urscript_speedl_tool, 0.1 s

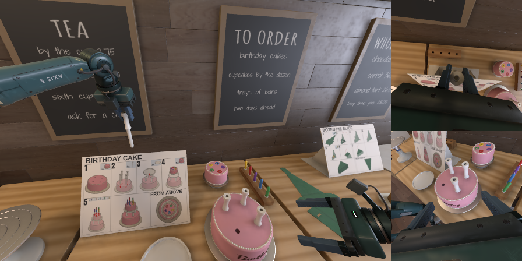R 299 374 234, -68 58 45, 55 1 83, 110. L -275 160 499, -2 89 45, 100 1 1, 25. Base. Camera 575, 0 40 92, 100 0 0

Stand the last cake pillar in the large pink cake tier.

speedl(in_tool([0.000, 0.000, 0.000, 0.00, 0.00, 0.00]), a=5) # right
rq_move(0) # right
speedl(in_tool([-0.090, 0.215, -0.051, -0.16, -0.02, 0.34]), a=5) # left
rq_move(255) # left
set_base([0.000, 0.000, 0.00])
